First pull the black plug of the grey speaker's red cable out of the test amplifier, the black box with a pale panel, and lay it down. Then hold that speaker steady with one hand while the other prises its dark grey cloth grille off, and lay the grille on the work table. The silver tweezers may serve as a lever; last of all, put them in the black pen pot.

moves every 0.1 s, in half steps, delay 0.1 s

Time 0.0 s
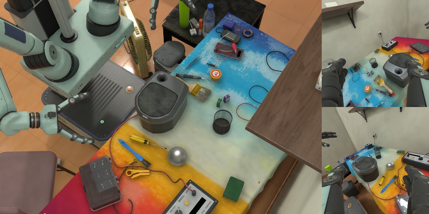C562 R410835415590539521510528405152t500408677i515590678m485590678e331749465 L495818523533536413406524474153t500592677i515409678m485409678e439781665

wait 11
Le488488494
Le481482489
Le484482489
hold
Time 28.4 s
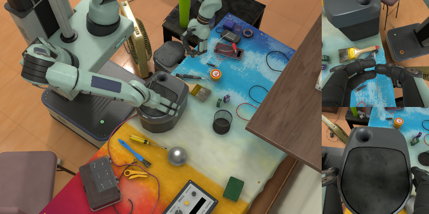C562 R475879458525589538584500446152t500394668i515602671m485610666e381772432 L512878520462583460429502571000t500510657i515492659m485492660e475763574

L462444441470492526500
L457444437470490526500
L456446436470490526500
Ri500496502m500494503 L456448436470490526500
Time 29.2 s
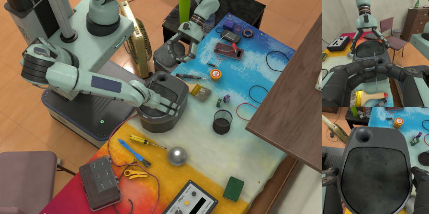C562 R475879458525589538584500446152t500394668i515602671m485610665e381772432 L493854493447541426419502559000t500510657i515492659m485492660e477763579

L458464439468490524500
L462482441468492524500
L469510450470496523500
L477532460472498519500
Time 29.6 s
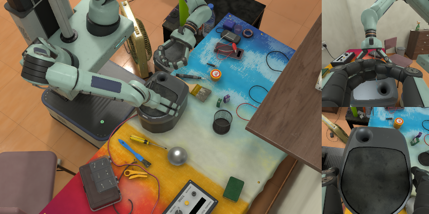C562 R475879458525589538584500446152t500394668i515602671m485610665e381772432 L486848481446517418416500555000t500510657i515492659m485492660e483769574

L484536472478498514500
L489526483486498511500
L495512491492500506500
hold
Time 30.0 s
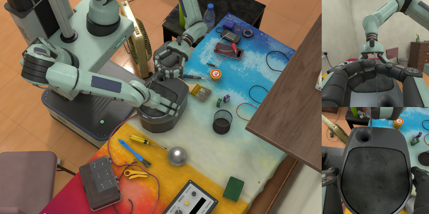C562 R475879458525589538584500446152t500394668i515602671m485610665e381772432 L483854476446501416416500554000t500510657i515492659m485492660e491778570

hold
hold
L500502500
L500506500
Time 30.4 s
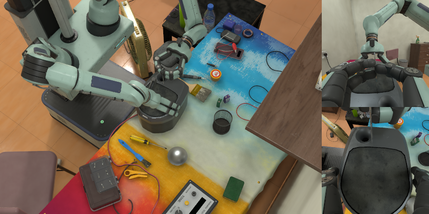C562 R475879458525589538584500446152t500394668i515602671m485610665e381772432 L483854476446500416416500554000t500510657i515492659m485492660e491779570

L500510500
L500510500
L500508500
R500500500 L500500500
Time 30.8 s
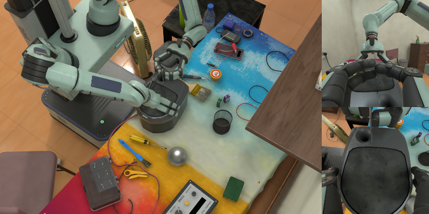C562 R475879458525589538584500446152t500394668i515602671m485610665e381772432 L483856476446500416416500554000t500510657i515492659m485492660e492780570

hold
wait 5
L502500499
L503500498
L505502496500502500500
